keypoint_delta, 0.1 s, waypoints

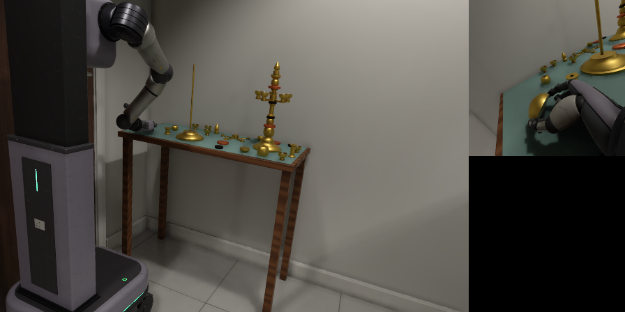R -409 299 1569, -21 32 92, 97 0 22, 34, tips 14 8 104, 13 71 105, 5 38 53, -8 36 47. Base. Camera 1089, 2 25 97, 100 -10 0

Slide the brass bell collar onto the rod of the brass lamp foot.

R499497500516509499487508493t502520497i502480497m500500500r500500500 B500500500
